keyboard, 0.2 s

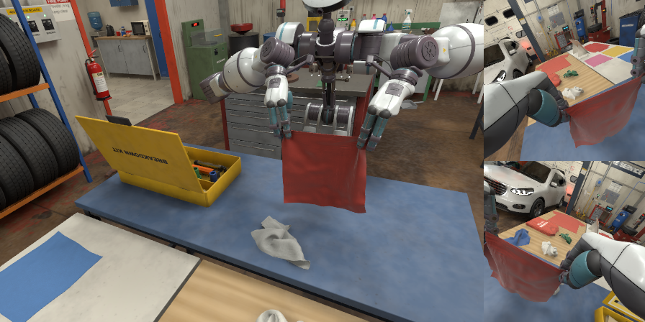R 104 368 774, 15 97 -20, -39 -13 -91, 0, tips 21 48 153, 31 64 155, 6 61 154. L 303 364 674, -25 97 -2, 47 14 87, 0, tips 19 -48 154, 30 -63 155, 6 -60 155. Base. Camera 668, -4 51 86, 100 7 0

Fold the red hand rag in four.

R> a18 f8 L> a18 f9
